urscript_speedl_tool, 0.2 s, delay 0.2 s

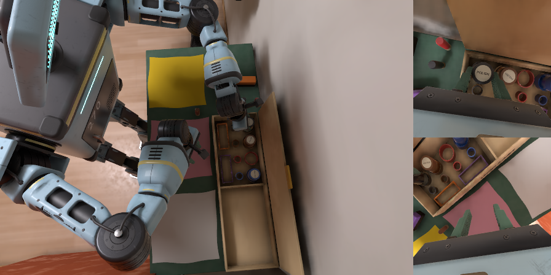R -42 886 187, 24 97 -10, -37 0 -93, 50. L 163 968 330, 42 91 2, 5 0 -100, 43. Base. Camera 1039, 0 96 27, 100 0 0

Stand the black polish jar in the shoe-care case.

speedl(in_tool([0.000, 0.000, 0.000, 0.00, 0.00, 0.00]), a=5) # right
rq_move(139) # right
speedl(in_tool([-0.010, -0.001, 0.024, 0.00, 0.00, 0.00]), a=5) # left
rq_move(186) # left
set_base([0.000, 0.000, 0.00])
